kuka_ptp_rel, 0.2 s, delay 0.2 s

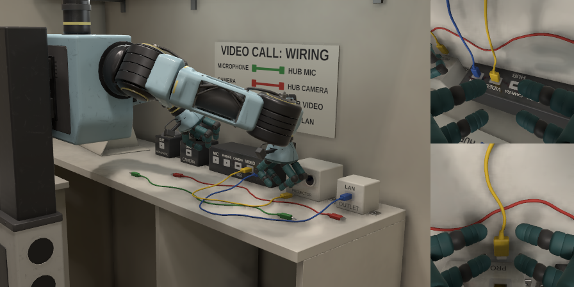R joints 60 50 -70 96 71 -89 -49, 487 -239 884, 0 0 -100, -5 100 0, 25, tips 19 -21 108, 19 20 107, -19 20 108, -19 -20 108. L joints 57 31 -73 125 36 -81 -6, 444 -16 971, 51 -34 -79, 10 94 -34, 28, tips 19 22 109, 19 -22 109, -19 -22 109, -19 22 109. Torso joints 723. Base. Camera -564 -1172 1297, 65 73 -20, 75 -66 0

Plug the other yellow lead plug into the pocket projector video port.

R: PTP_REL {A1 0.04, A2 -1.10, A3 -0.17, A4 -0.01, A5 -0.41, A6 -0.25, A7 1.01}
R: GRIP(30.7)
L: GRIP(27.6)
